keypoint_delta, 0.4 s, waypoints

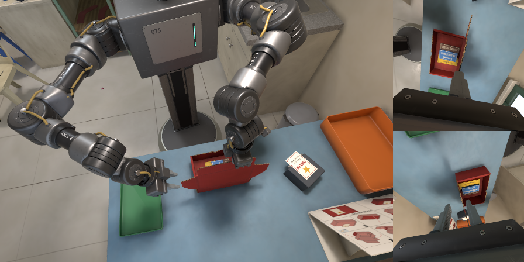R -120 699 192, 49 87 10, -19 0 98, 34. L 95 651 248, 0 100 -1, 19 -1 -98, 0. Base. Camera 1717, -5 87 49, 100 6 0

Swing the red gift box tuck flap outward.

R501502497500500500500499500 L494521529501499497500499506 B500500500
